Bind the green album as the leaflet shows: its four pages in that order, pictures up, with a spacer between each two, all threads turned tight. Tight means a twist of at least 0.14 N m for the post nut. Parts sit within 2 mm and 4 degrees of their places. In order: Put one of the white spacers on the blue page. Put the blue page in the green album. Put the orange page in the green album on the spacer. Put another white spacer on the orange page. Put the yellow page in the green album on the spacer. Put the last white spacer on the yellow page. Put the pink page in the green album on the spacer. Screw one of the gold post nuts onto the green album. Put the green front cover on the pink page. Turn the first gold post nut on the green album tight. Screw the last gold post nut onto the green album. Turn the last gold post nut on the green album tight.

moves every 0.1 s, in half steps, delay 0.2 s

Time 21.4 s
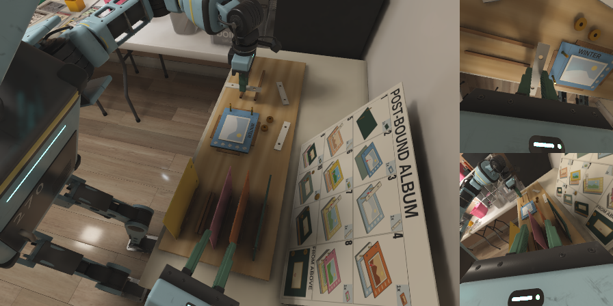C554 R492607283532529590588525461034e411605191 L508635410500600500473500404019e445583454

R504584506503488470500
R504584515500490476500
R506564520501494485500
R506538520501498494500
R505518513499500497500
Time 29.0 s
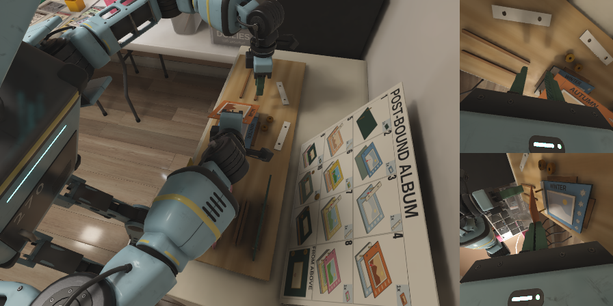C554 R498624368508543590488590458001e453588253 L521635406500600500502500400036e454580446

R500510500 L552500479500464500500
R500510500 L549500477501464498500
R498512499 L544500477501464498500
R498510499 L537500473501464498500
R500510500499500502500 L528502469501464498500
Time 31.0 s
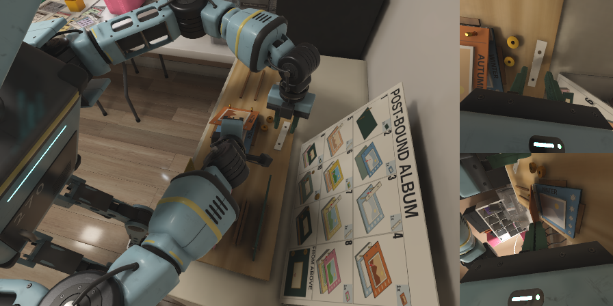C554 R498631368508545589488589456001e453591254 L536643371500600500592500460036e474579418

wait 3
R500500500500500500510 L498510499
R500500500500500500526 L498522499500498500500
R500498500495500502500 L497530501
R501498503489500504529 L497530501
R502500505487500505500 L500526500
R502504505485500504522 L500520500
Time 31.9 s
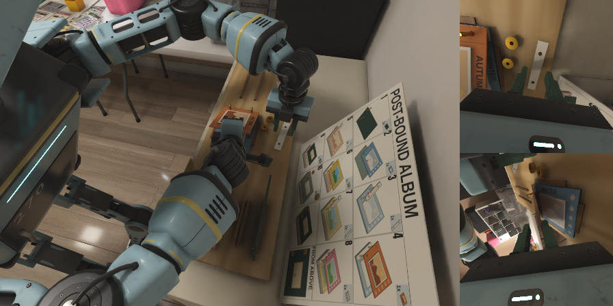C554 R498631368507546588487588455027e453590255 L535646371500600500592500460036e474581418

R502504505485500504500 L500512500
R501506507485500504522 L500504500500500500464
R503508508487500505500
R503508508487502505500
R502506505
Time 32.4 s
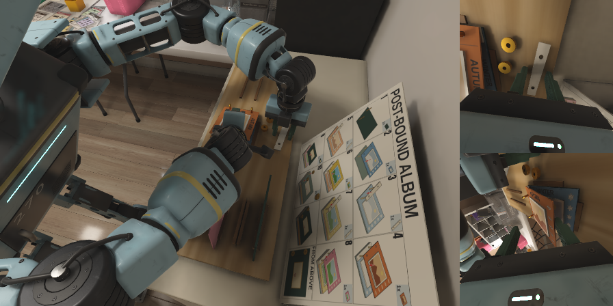C554 R498632370505558581484581444077e453583262 L535651371500600500592500460034e475583418

R501502503497500501500e503516504
R501502498e503528493
R501502498e503528493
R501502503497500501518e501528498
R503506508492500503500e499516515
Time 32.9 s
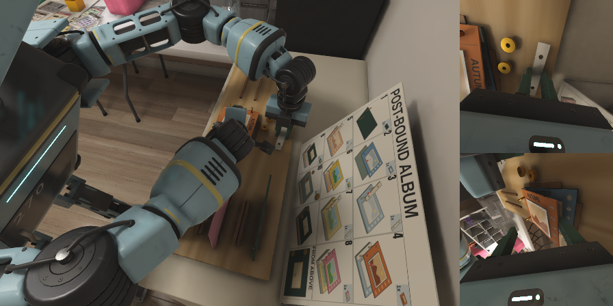C554 R499633371504563578482577439082e453584265 L535651371500600500592500460019e475583418

R503510508489500504500
R500514500
R496516489 L500496500
R495516482 L500482500
R495508482500500500493 L501462503500502500500
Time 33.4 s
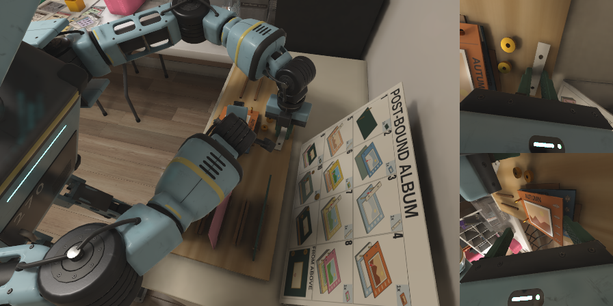C554 R499635372503567574481573435100e453587268 L535651371500600500592500460019e475583418

R493490486 L504442511500508500500
R494466484498500499485 L507434523500516500500
R492442476500498496500 L512452539499526502500e489478513
R488428461502498492487 L515478552499534502500
R482430440501494483500 L518492555500538500500
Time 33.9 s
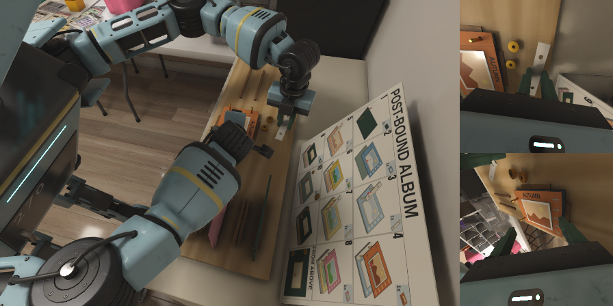C554 R497634367504567574481573435079e453585262 L536639374500600500589500455019e473579419

R478438425500490476489 L516494554500538500500
R474446419500488471500 L511494552500536500500
R474448416501488470490 L509494551500538500500
R472450416501488470500 L500496547500538500500
R471454417501488470493 L491496542500536500500
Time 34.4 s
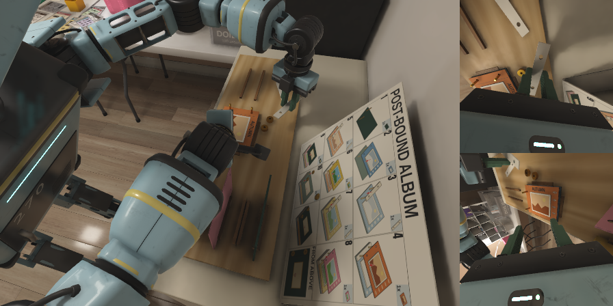C554 R493616351511565575499576435055e449573242 L540636388500600500569500428019e471578424

R470462424502488468500 L480496537500538500500
R468472427502486468496 L469498532500538500500
R467480431502486468500 L459498529500538500500
R467486435500488467500 L452498526500538500500
R466492442500488467500 L448500521499538502500e462500546
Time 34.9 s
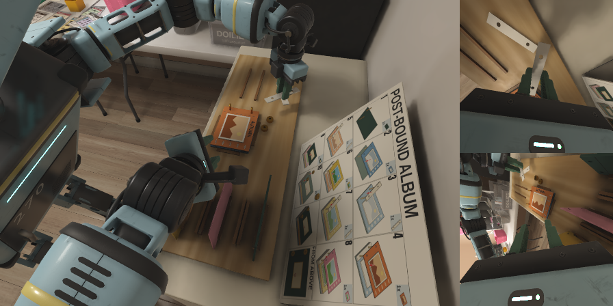C554 R485605329521558579529573439034e437569217 L536635399500600500539500408019e466579432

R464498445500486467500 L446502521499536502500e461498544
R465504448502486468500 L446500521499536502500
R464504450503486466500 L445500522499538502500
R463506451501486465500 L446500521500538500500
R461506452500488467500 L448500521500536500500
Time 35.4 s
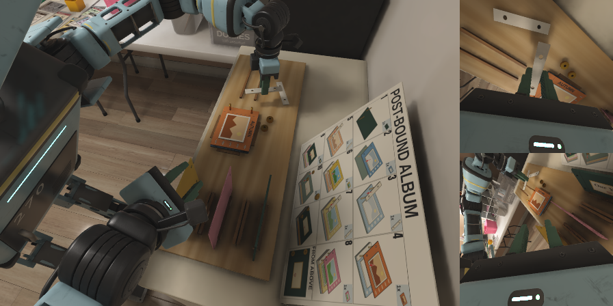C554 R476603312529548583557561445034e422576199 L522635405500600500505500400019e455579445

R461506452502488468500 L454500518499530502500
R463508453502486468500 L465500512499524502500
R464512454502486468500 L481500507
R466518459503486466500
R470530466501486465500
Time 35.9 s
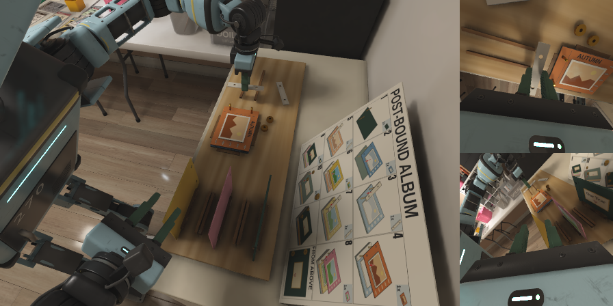C554 R467604299533536588580540454034e405588186 L509635410500600499474500403019e445583454

R475544474501486465500
R484562488502486468500 L502500501500502500500
R494580499502486468500
R499586511500488471500
R503582517502490477500
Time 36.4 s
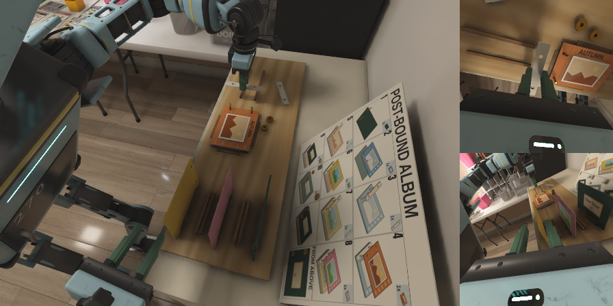C554 R460614290532523592593513465034e390604182 L508635410500600500472499404019e444583454

R504560520501494485500
R505534518
R504514511
hold
hold
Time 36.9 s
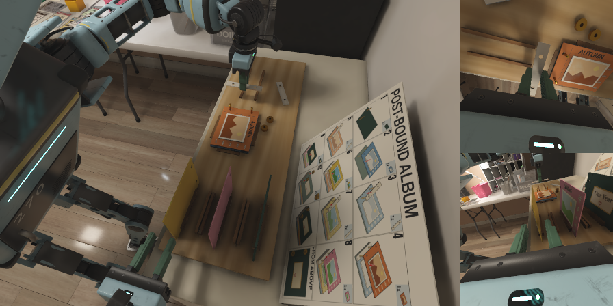C554 R461631294529516594596497471034e391619186 L508635410500600500472500404019e444583454

R500500500
hold
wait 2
R507502514500498500494 L497504483500498500500
R510504529 L492506465
R513506533 L487508447
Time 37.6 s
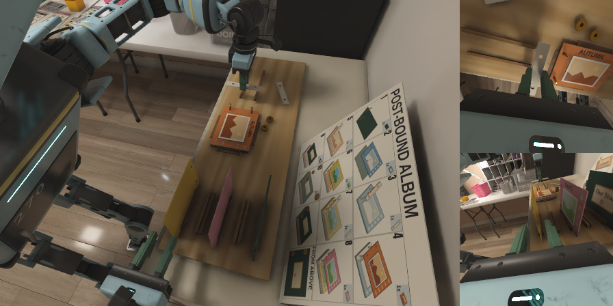C554 R461632295529517594596497471034e391620186 L508635410500600500472500404019e444583454

R510508529500500500490e531498510 L486512438500498500500e522490482
R505504518 L487516447
R502500505500500500482 L491516467
L496514485
R500500500 L500510496
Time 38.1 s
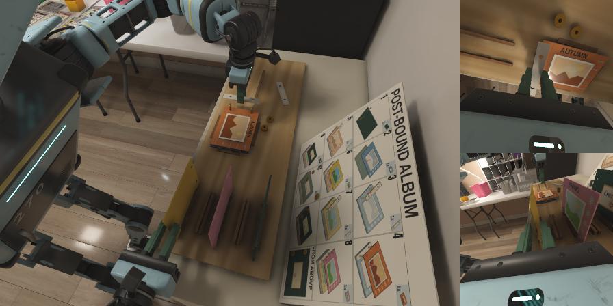C554 R463633302528516595596497472018e399620189 L506637397500600500474500404019e449581450

L500508500
L500508500
L500510500
L500512500
hold
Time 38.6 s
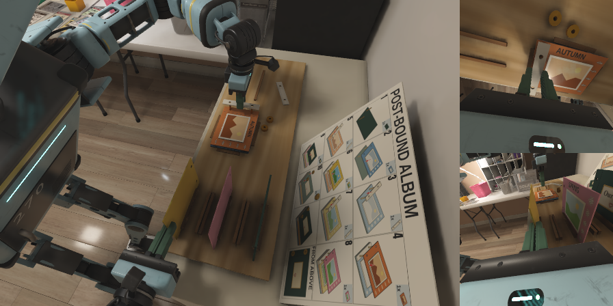C554 R463633302528516595596497472001e399620189 L505640395500600500474499404019e450582450

hold
hold
R500484500 L500510500
R500466500 L500520500
R499444502 L499526502
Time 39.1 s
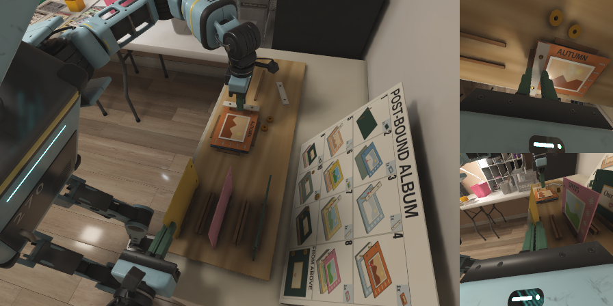C554 R463633302528516595596497472001e399620189 L505642395500600499474499404019e450583450

R499430502501502503500 L499522502
R503414512501502507500 L500514500
R508408524502504514500 L500504500500500500510
R516418536502506523500 L500500500500500500504
R522432546502508528500
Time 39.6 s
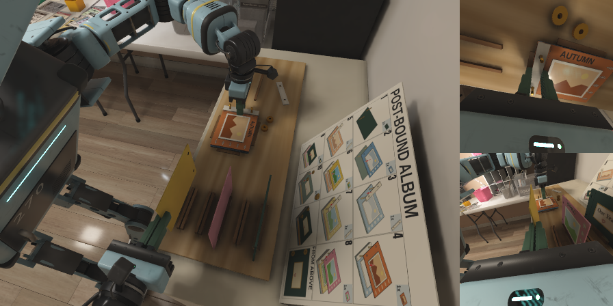C554 R463618303528517594596500471001e403609187 L505647396500600500474500404019e450584450

R527446551502508532500
R528464549503508535500 L502498501
R530480548503510535500 L502488501
R533492547503510535500 L502474501
R532500544504508537500 L503460512
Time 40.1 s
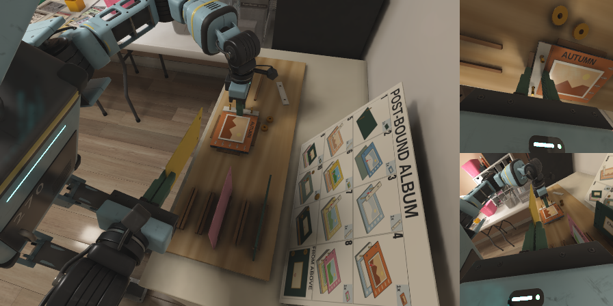C554 R468601315528523593591525467001e418583194 L505647396500600500474500404023e450584450

R531506542504508537500 L505450527
R533506542503508535500 L509458546
R532506544503508535500 L513474562500502500500e477492516
R532508544503508535500 L513488555e480496515
R530506543503508535500 L510492538502502501513
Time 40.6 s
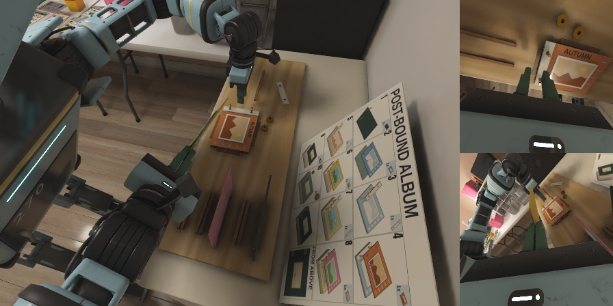C554 R476601327525531592574555461001e430572207 L506637401500600500474500404023e448583452

R531506542503510535500 L504496520
R531506542503510535500 L501498507
R530508543503508535500
R530508543502508537500
R530510543503508535500
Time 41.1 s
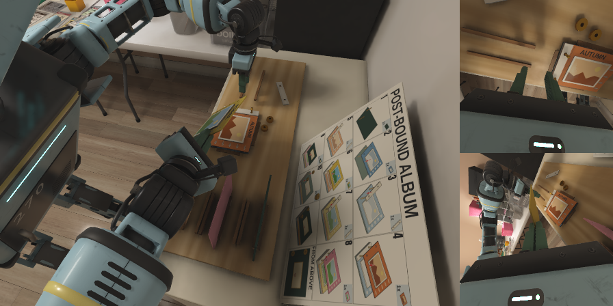C554 R485603340521537590549576457001e439570221 L508635410499600500472500404036e445582454

R529516545503508535500
R527524546505508536500
R525530545503508535500
R521540543503508535500
R519548544504508533500
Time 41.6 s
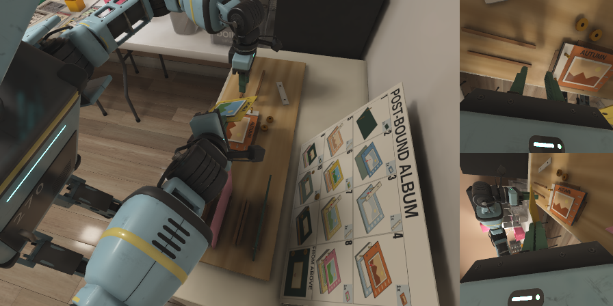C554 R492607352514541590517589457001e447574235 L508635410499600500472500404036e445582454

R513546537502508528500
R508536526500506518500
R503520512500502509500
hold
hold
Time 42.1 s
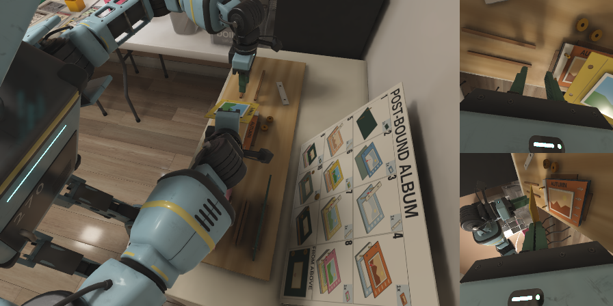C554 R496619363508543590489590458001e452582248 L508635410499600500472500404036e445582454

hold
hold
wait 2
R506506512 L508500502500488500500
R508514524502500501500 L516502503501472498500
R506522525 L526502506501458498500
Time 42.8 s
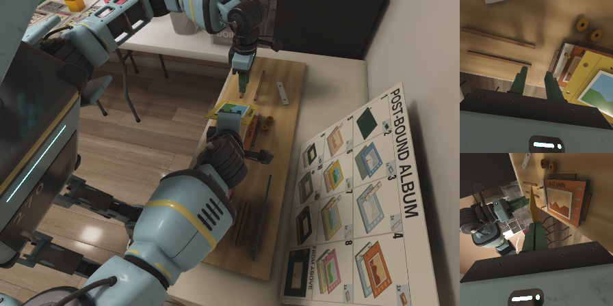C554 R497620363507543590488590458001e452583248 L508635410499600500473500404036e445582454

R506522516 L532502507500450500500
R503516508 L533502505500446500500
R501512503 L532502507501444498500
R500510500 L534502507501444498500
R500508500 L534502507500444500500e520490481
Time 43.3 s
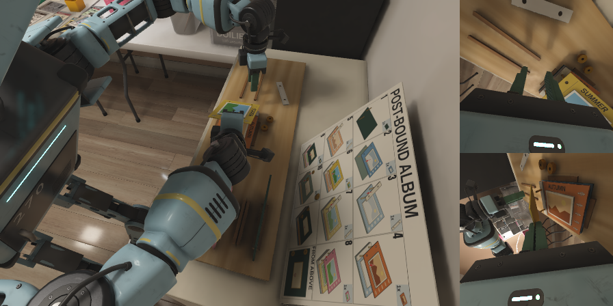C554 R498624368507543590488590458001e453587254 L516636412499600500516500401036e449582451

R500508500 L534502507500444500500
R500510500 L534500507501446498500
R500512500 L532502507501446498500
R500512500 L532502507501446498500
R500512500 L534504507500444500500
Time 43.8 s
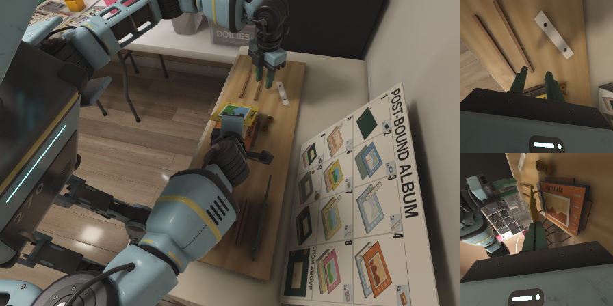C554 R498627368507543590488590458001e453589254 L525636414500600500564500423036e454580446

R500512500 L534504507500444500500
R501508498 L534502507501444498500
L532502507501446498500e518490476
R500500500 L532502507501446498500e518494476
L532502507501448498500e522498473
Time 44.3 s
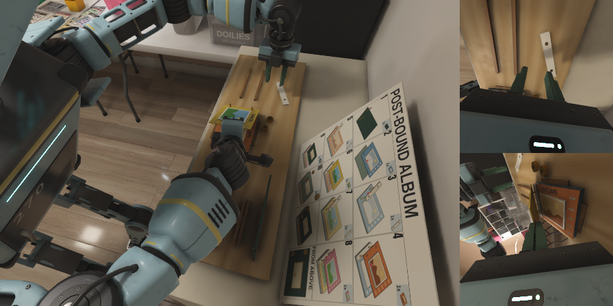C554 R498630368507543590488590458001e453591254 L534637417500600500594500466036e460581440

L528510507500456500500
L522516506500464500500
L514524502501478498500
L506528501501490498500
L502520501
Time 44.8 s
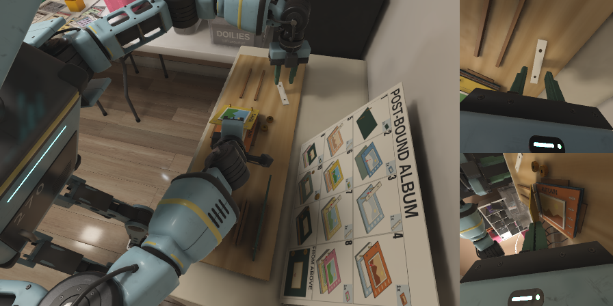C554 R498630368507543590488590458001e453591254 L542639418500600500600500506036e465580434

hold
hold
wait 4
R500500500500500500510 L497510501
R500500500497500501526 L497520501
R501498503492500503500 L497528501501500503500
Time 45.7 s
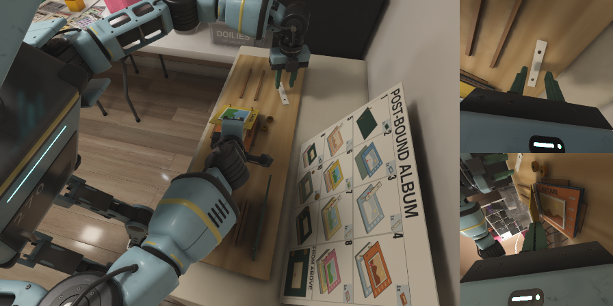C554 R498630368507543590488590458001e453591254 L542643418501600500600499508036e466582433

R503496504489500504524 L498530499
R503498504487500505500 L500526500
R500502504485500504522 L500520500
R502504505485500504500 L500510500
R501506507485500504523 L500502500500500500464
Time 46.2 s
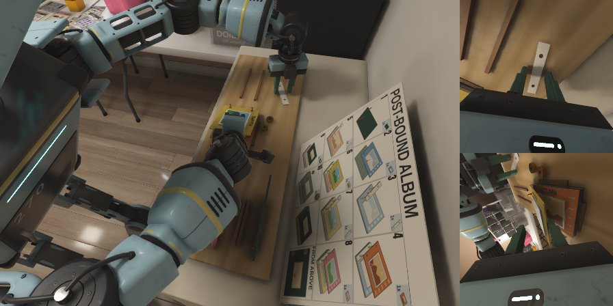C554 R498629369506549587486587452045e453586257 L542649418499600500600501508036e466585433

R503508508484500506500
R502506510485500504500
R504504506490500502500e498500519
R501502503e502518501
R500502500e503528493
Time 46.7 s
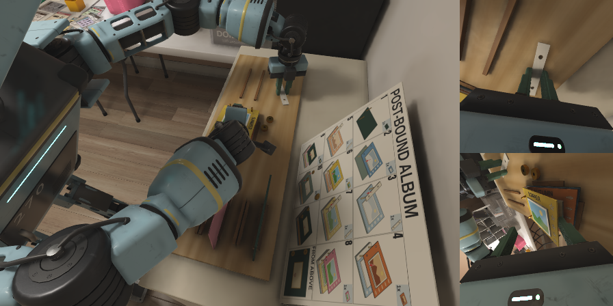C554 R499631371504561579483578440082e453580266 L542651418499600500600500508019e467585433

Re503526493
R502502501499500502518e500520496
R502506505492500503500e500516513
R503508508489500504500
R499514502493500501500
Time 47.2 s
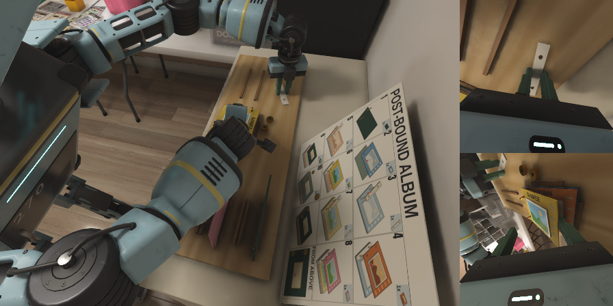C554 R499631371503563578482577439086e453585265 L542651419499600500600501508019e467585433

R497518492 L500498500
R495516482500500500500 L500484500
R494508480500500500492 L500466500500502500500
R494486484 L496448498500506500500
R494462484500500500484 L492442498500512500500
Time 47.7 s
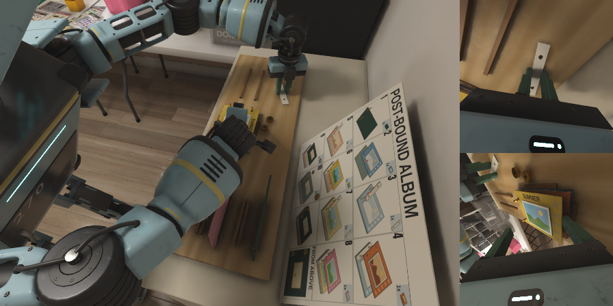C554 R498635370502567574482573435100e453587266 L542649419499600500600501508019e466585433

R491440473500498496500 L486454498500522500500
R487426454501496489486 L480476495499532502500
R481430433502492481500 L475490492499542502500
R475440417501490474488 L470496492500548500500
R472446411501490470500 L468496493498552499500
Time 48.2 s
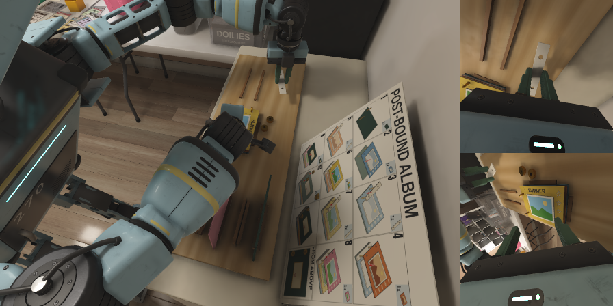C554 R496624363504567575486574435064e452578256 L539638418500600500600501492019e464580436

R472448411502488468490 L468496493497554501500
R474454410502486468500 L468498493499556502500e482496520
R476462411502486468494 L468498493499556502500e479494521
R479470414503486466500 L466496493499554502500
R483478421503486466497 L466496493500554500500
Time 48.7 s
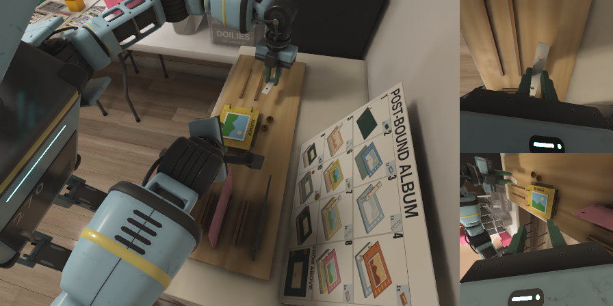C554 R490609339515562577514576437042e443569229 L530637416500600500584500445019e458580442

R484488426503488466500 L468498493500554500500
R487492430501488465500 L468498493497554501500
R489496430501486465500 L468498493499556502500
R490502433503486466500 L468498493499556502500
R489506435504486464500 L468496493499554502500
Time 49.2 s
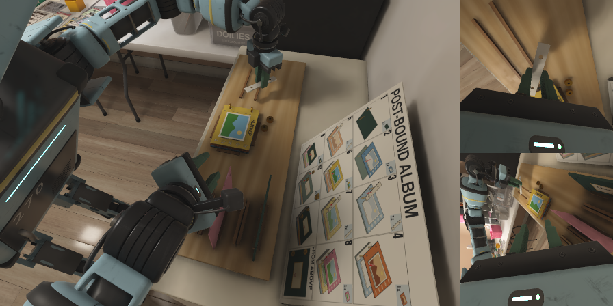C554 R486603317525552581545568442033e430575207 L521636414500600500546500411019e452581448

R490506438504486464500 L466496493500554500500
R490506438503486466500 L466498493500556500500
R492508438501486465500 L469498492499552502500e483498512
R491512440502486463500 L476498495499542502500
R491516445504486464500 L484496497500528500500
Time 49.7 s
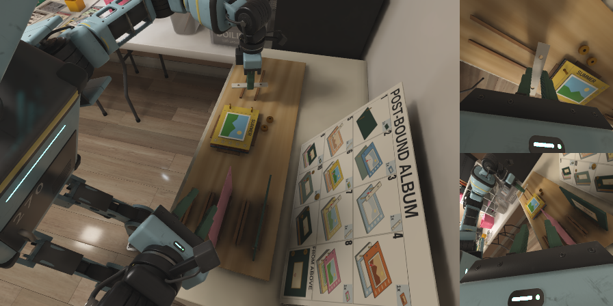C554 R484604299530540587572550452033e417590193 L512635411500600501495501400019e447583452

R493526450504486464500 L492498498500514500500
R495538460504486464500 L498500499
R498560477503486466500
R499578493503486466500
R501590507501488470500e491570518
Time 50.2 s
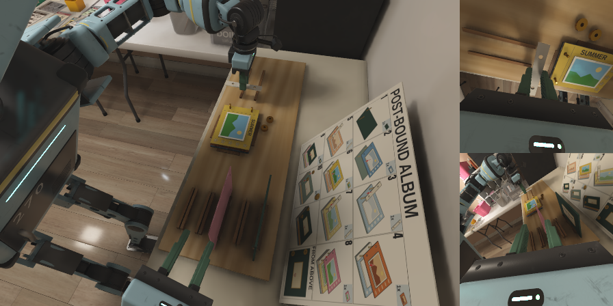C554 R482610285531526591590524463033e404606187 L508634410500600500472500404019e445582454

R504588515501492474500e497562521
R506564520501496485500
R506536520501498494500
R503516512
hold
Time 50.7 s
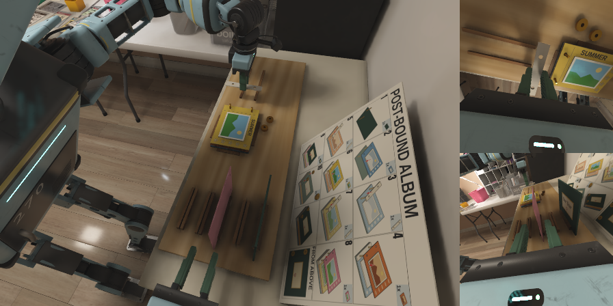C554 R483630286528517594596503471033e402623192 L508635410500600500472500404019e445583454

hold
hold
hold
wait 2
R505500509500500500496 L496502485
R509502518500498500495 L491506467
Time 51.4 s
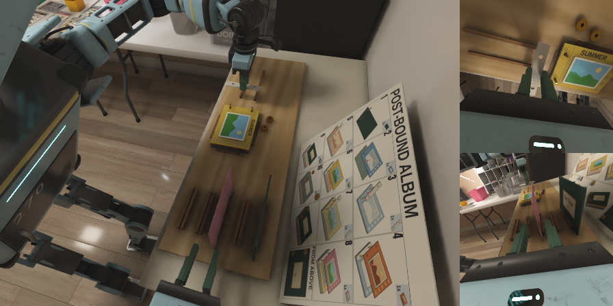C554 R483632288528517595596502471033e403624193 L508635410500600500472500404019e445582454

R510504525 L487508447
R511506528 L486512436500498500500
R508504526 L488514446
R507504519499502497490 L493516468e511496490
R503502512 L497514488e504494495
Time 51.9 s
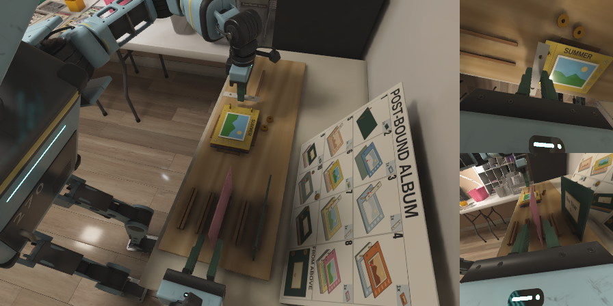C554 R485633293527516595596502472028e407625196 L506637398500600501473501404019e448582451

R500500504500500500482 L500510496
L499508497
L500510500
L499510502
L499510502
